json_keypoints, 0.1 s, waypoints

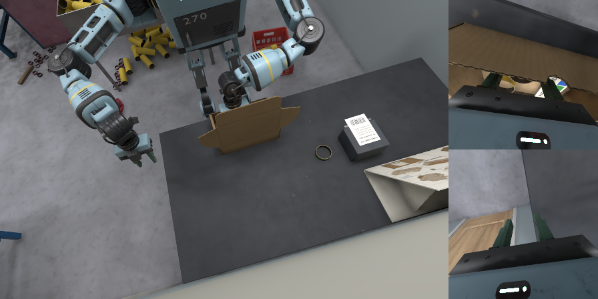R 573 -368 920, 14 1 -99, -1 100 1, 45. L 482 -4 820, 26 -1 -96, -2 100 -1, 71. Base. Camera 984 -81 1692, -43 0 -90, 25 96 -12
{"right": {"points": [556.8, -368.7, 1038.9, 573.7, -400.2, 919.9, 573.3, -335.4, 920.3]}, "left": {"points": [450.0, -3.5, 935.9, 480.7, 41.4, 819.6, 482.5, -49.8, 820.6]}, "base": [0.0, 0.0, 0.000]}

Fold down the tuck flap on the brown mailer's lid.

{"right": {"points": [556.5, -368.5, 1039.0, 574.1, -399.7, 920.0, 573.5, -334.9, 920.6]}, "left": {"points": [449.4, -4.7, 950.7, 481.0, 41.4, 835.1, 482.2, -49.8, 835.1]}, "base": [0.2, 0.4, 0.000]}
